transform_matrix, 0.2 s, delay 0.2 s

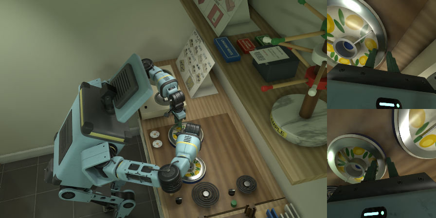R 534 -188 43, 1 0 -100, 50 86 0, 29. L 517 66 42, 0 0 -100, -26 96 0, 29. Base. Camera 231 -1163 1420, 12 70 -70, 97 -22 -6
right matrix: -0.864 0.503 0.005 0.534 0.503 0.864 -0.004 -0.188 -0.007 -0.001 -1.000 0.043; gripper: 0.029
left matrix: -0.964 -0.265 0.001 0.517 -0.265 0.964 -0.003 0.066 0.000 -0.003 -1.000 0.042; gripper: 0.029
base: 0.000 0.000 0.000

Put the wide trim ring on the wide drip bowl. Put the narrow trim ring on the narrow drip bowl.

right matrix: -0.863 0.505 0.006 0.534 0.505 0.863 -0.001 -0.188 -0.006 0.002 -1.000 0.043; gripper: 0.000
left matrix: -0.964 -0.264 -0.004 0.518 -0.264 0.964 0.003 0.065 0.003 0.004 -1.000 0.043; gripper: 0.000
